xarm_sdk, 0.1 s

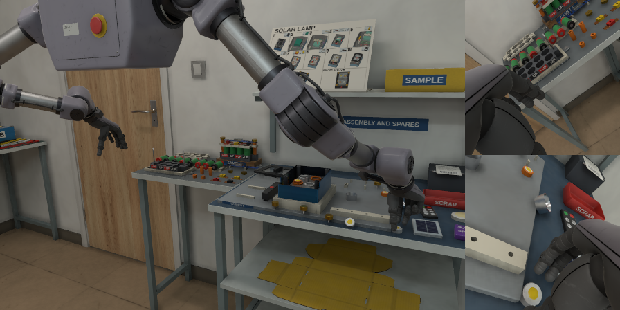R 377 -617 28, 0 0 -100, 97 -25 0, 38, tips 15 20 125, 23 74 125, 5 74 126, -11 40 66, -27 38 59. L 274 360 178, 0 0 -100, -100 0 0, 96, tips 15 12 123, 26 -105 124, 5 -106 125, -16 -106 122, -40 -102 103. Base. Camera -628 -661 451, 85 47 -23, 48 -88 -3
right.set_servo_cartesian([376.9, -617.3, 28.0, 180.0, 0.0, 75.8])
right.set_gripper_position(339)
right.move_thumb(14.9, 20.3, 124.7)
right.move_index(22.9, 73.6, 125.4)
right.move_middle(5.0, 73.7, 125.9)
right.move_ring(-11.3, 39.7, 65.6)
right.move_little(-27.0, 37.6, 59.1)
left.set_servo_cartesian([274.4, 360.2, 178.3, 180.0, 0.0, -90.0])
left.set_gripper_position(850)
left.move_thumb(15.0, 12.0, 123.1)
left.move_index(25.9, -105.4, 124.4)
left.move_middle(5.0, -106.2, 125.3)
left.move_ring(-16.1, -106.4, 121.7)
left.move_little(-39.7, -102.0, 103.2)
base.move(0.0, 0.0, 0.0)

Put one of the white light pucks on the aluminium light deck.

right.set_servo_cartesian([376.6, -617.6, 16.2, 180.0, 0.1, 75.8])
right.move_thumb(15.0, 20.2, 124.7)
right.move_index(22.6, 73.7, 125.4)
right.move_middle(5.0, 73.7, 125.8)
right.move_ring(-11.3, 39.7, 65.7)
right.move_little(-26.6, 37.5, 58.7)
left.set_servo_cartesian([274.5, 359.8, 178.2, 180.0, 0.0, -90.0])
left.move_thumb(15.0, 11.9, 123.1)
